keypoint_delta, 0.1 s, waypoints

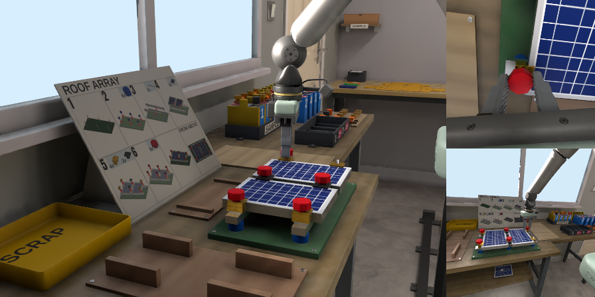R 146 292 1085, 0 100 0, -22 0 -98, 31. Base. Camera 1197, 0 26 97, 100 1 0

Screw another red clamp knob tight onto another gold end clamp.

R501499499527501468474501536 B500500500
